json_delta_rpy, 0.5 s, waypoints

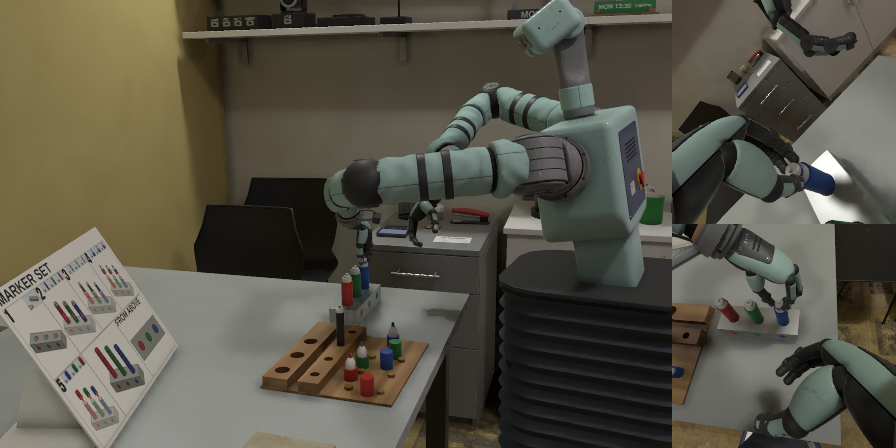R 394 1 172, -46 62 -64, 77 -8 -63, 44, tips 13 11 104, 20 68 105, 6 67 105. L 535 50 115, 0 0 -100, -17 99 0, 11, tips 12 -26 105, 20 -50 106, 5 -49 105. Base. Camera -231 1541 610, 48 -85 -24, -88 -48 -3

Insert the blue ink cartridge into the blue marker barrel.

{"right": {"position": {"x": 0.2, "y": -0.4, "z": 0.1}, "grip": 0.54, "thumb": {"thumb_x": 0.1, "thumb_y": 0.7, "thumb_z": 0.6}, "index": {"index_x": -0.1, "index_y": 0.2, "index_z": -0.3}, "middle": {"middle_x": -0.2, "middle_y": -0.7, "middle_z": 0.5}}, "left": {"position": {"x": -8.1, "y": 18.4, "z": 22.3}, "grip": 0.34, "thumb": {"thumb_x": -0.1, "thumb_y": 8.5, "thumb_z": -0.1}, "index": {"index_x": -0.1, "index_y": -10.7, "index_z": -0.1}, "middle": {"middle_x": 0.0, "middle_y": -11.8, "middle_z": 0.0}}, "base": {"forward": 0.0, "left": -0.1, "turn_left": 0.0}}
